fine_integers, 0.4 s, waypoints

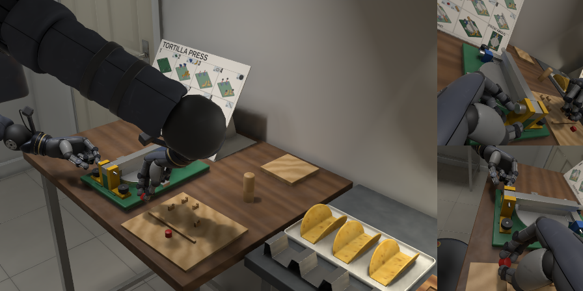R 327 -154 77, -37 11 -92, 27 96 0, 8, tips 15 33 124, 24 55 125, 6 58 125, -10 41 57, -21 41 52. L 304 68 75, 6 -95 -31, -100 -6 0, 9, tips 16 -29 124, 15 -64 125, 7 -43 74, -10 -40 66, -21 -39 60. Base. Camera -185 -988 699, 59 66 -46, 75 -66 0
32712,-15377,7701,-3784,-27193,-823,814,1503,3312,12397,2369,5492,12534,637,5761,12518,-987,4088,5748,-2145,4066,5206,30359,6766,7477,14863,-14012,10832,932,1553,-2937,12418,1511,-6438,12510,662,-4300,7397,-971,-3993,6611,-2116,-3910,5954,0,0,0

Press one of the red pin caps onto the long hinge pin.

32756,-12139,8101,-7888,-23180,-3008,0,1542,4210,12125,2257,5032,12366,612,5261,12315,-1051,4130,5706,-2141,4146,5126,30378,6757,7493,14862,-14015,10830,960,1557,-2989,12422,1554,-6403,12485,656,-4310,7419,-975,-3991,6600,-2139,-3954,5921,2,0,-1
